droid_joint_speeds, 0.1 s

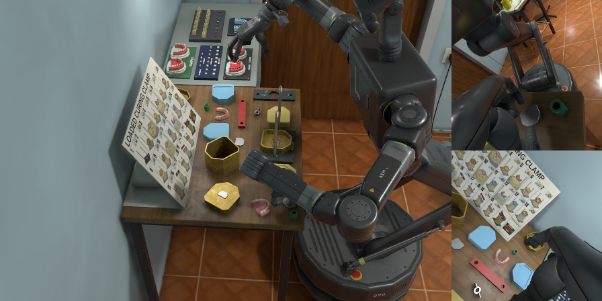R joints 122 60 -77 125 85 -95 65, 431 -217 251, 0 0 -100, 100 0 0, 96, tips 15 -10 123, 23 99 126, 6 104 126, -10 40 66, -21 39 60. L joints 81 48 -75 98 114 -107 -104, 393 222 14, -1 3 -100, 94 35 0, 24, tips 16 -20 106, 17 -74 107, 6 -43 74, -10 -40 66, -21 -39 60. Torso joints 183. Base. Camera 698 1188 1219, -9 -71 -70, -99 15 -3

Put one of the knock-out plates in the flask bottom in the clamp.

[0.00, 0.00, 0.00, 0.00, 0.00, 0.00, 0.00, 0.00, 0.000, 0.000, 0.000, 0.000, 0.000, 0.000, 0.000, 0.000, 0.000, 0.000, 0.000, 0.000, 0.000, 0.000, 0.000, -0.13, 0.00, -0.06, 0.03, -0.20, 0.12, -0.05, 0.75, 0.000, 0.000, 0.000, 0.000, 0.000, 0.000, 0.000, 0.000, 0.000, 0.000, 0.000, 0.000, 0.000, 0.000, 0.000, 0.000, 0.000, 0.000, 0.00]
